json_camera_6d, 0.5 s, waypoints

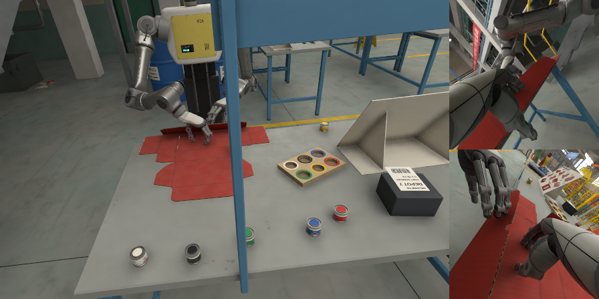R -113 -45 1189, 9 84 53, 98 2 -19, 42, tips 14 23 133, 24 82 135, 6 80 135, -11 81 131. L -43 -131 1303, -24 96 16, 60 1 80, 96, tips 10 4 134, 25 -106 136, 6 -109 135, -11 -112 131. Base. Camera 1409, -8 -84 -54
{"right": {"position": [-0.113, -0.045, 1.189], "rotation": [0.169, -0.536, 0.827, 0.982, 0.017, -0.189], "gripper": 0.042, "thumb": [0.014, 0.023, 0.133], "index": [0.024, 0.082, 0.135], "middle": [0.006, 0.080, 0.135], "ring": [-0.011, 0.081, 0.131]}, "left": {"position": [-0.043, -0.131, 1.303], "rotation": [-0.762, -0.285, 0.581, 0.603, 0.015, 0.798], "gripper": 0.096, "thumb": [0.010, 0.004, 0.134], "index": [0.025, -0.106, 0.136], "middle": [0.006, -0.109, 0.135], "ring": [-0.011, -0.112, 0.131]}, "base": [0.000, 0.000, 0.000]}

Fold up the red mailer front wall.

{"right": {"position": [-0.112, -0.037, 1.197], "rotation": [0.165, -0.540, 0.825, 0.983, 0.026, -0.180], "gripper": 0.024, "thumb": [0.014, 0.032, 0.132], "index": [0.024, 0.075, 0.134], "middle": [0.006, 0.077, 0.134], "ring": [-0.011, 0.081, 0.131]}, "left": {"position": [-0.007, -0.177, 1.342], "rotation": [-0.502, -0.431, 0.750, 0.811, 0.067, 0.581], "gripper": 0.069, "thumb": [0.012, -0.009, 0.134], "index": [0.025, -0.093, 0.136], "middle": [0.007, -0.094, 0.135], "ring": [-0.011, -0.094, 0.131]}, "base": [0.000, 0.000, 0.000]}
